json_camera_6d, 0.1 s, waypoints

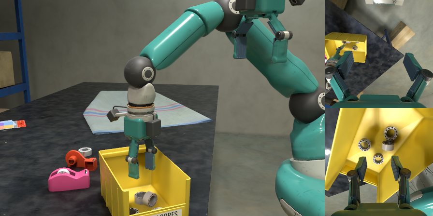R -49 146 791, 1 97 23, 58 -19 79, 50. L 180 -89 619, 0 97 23, 42 21 -88, 96. Camera 444, 0 -97 -23
{"right": {"position": [-0.049, 0.146, 0.791], "rotation": [-0.817, -0.127, 0.563, 0.577, -0.192, 0.794], "gripper": 0.050}, "left": {"position": [0.180, -0.089, 0.619], "rotation": [0.907, -0.100, 0.409, 0.421, 0.209, -0.883], "gripper": 0.096}}

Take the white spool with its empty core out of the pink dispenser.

{"right": {"position": [-0.049, 0.146, 0.791], "rotation": [-0.812, -0.132, 0.569, 0.584, -0.183, 0.791], "gripper": 0.050}, "left": {"position": [0.181, -0.089, 0.619], "rotation": [0.907, -0.099, 0.409, 0.421, 0.210, -0.883], "gripper": 0.096}}
